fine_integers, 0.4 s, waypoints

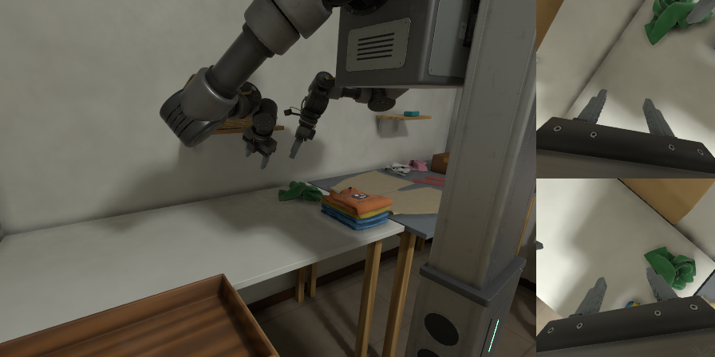R 552 -82 1012, 33 21 -92, 72 -69 10, 69. L 539 102 1009, 57 -21 -79, -80 -33 -49, 64. Base. Camera -272 629 1234, 78 -56 -29, -58 -81 0
55152,-8218,101163,-27674,-12101,-6127,6944,53936,10218,100936,-22427,16896,-9157,6362,0,0,0

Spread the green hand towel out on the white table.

55069,-8297,101157,-27669,-12107,-6227,6944,53918,10075,100961,-22455,16880,-9168,6361,2174,-203,-2073
